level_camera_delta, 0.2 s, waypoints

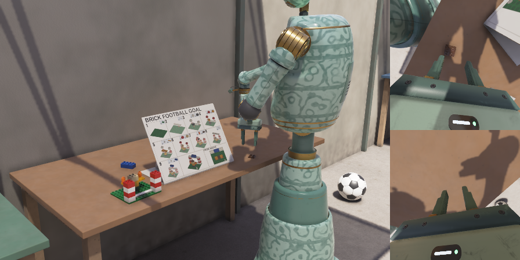R 292 585 2390, 0 100 -1, 7 1 100, 34. L 263 619 1902, 0 100 -1, -93 1 37, 51. Base. Camera 692, 0 28 96, 100 1 0

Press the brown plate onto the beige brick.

R500500500500500500500 L501515501501500500500 B500500500
